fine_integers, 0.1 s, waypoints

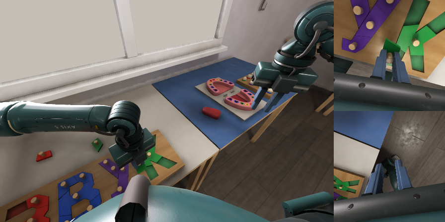R 341 -346 237, 0 0 -100, -53 -85 0, 24. L 311 41 81, 0 1 -100, 47 -88 -1, 13. Base. Camera 111 -15 489, 71 -14 -69, -19 -98 0
34079,-34599,23746,30182,-8585,58,2377,31125,4113,8149,-30366,-7552,-41,1274,0,0,0

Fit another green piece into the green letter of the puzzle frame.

34068,-34677,23725,30144,-8718,50,2377,30231,1212,6968,-30334,-7790,-19,0,-2,7,0
